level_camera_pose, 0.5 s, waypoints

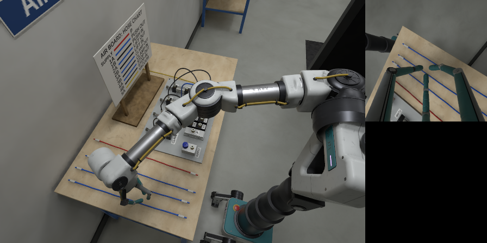R -160 867 219, 27 96 -10, -92 29 27, 19, tips 0 -16 199, 14 8 199, -14 8 199. Base. Camera 1841, 0 83 56, 100 1 0
R460717305527596490408529527019t500500500i500500500m500500500 B500500500

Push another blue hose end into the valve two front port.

R462744301520597489405522524019t500501500i499500500m501499500
